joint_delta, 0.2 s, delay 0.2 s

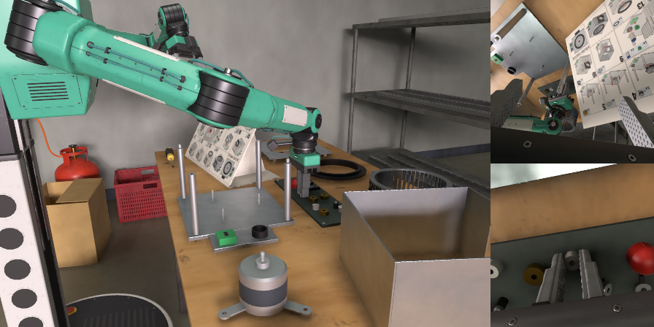R joints 68 30 -88 69 -105 75 -139, 683 -219 23, -1 -1 -100, 0 100 -1, 17. L joints 78 50 -65 136 85 -80 39, 437 107 343, 22 -42 -88, 73 67 -14, 110. Torso joints 712. Base. Camera 251 -1157 439, 26 92 -30, 96 -28 -3

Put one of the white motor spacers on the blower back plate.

R510562499615493519552496 L500500500501500500501500
